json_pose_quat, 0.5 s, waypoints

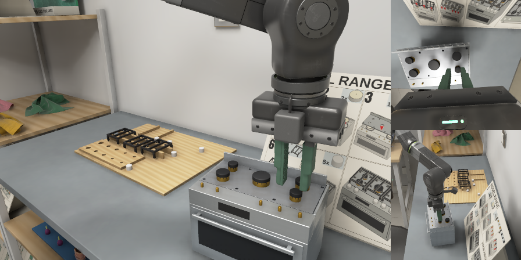R 408 -568 162, 6 -1 -100, -5 -100 0, 23. Base. Camera 5 -650 393, 80 49 -36, 51 -86 -4
{"arm": {"position": [0.408, -0.568, 0.162], "rotation": [0.002, 0.999, -0.026, 0.029], "gripper": 0.023}, "base": [0.000, 0.000, 0.000]}

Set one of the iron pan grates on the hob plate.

{"arm": {"position": [0.496, -0.404, 0.173], "rotation": [0.003, 0.999, -0.046, 0.020], "gripper": 0.016}}
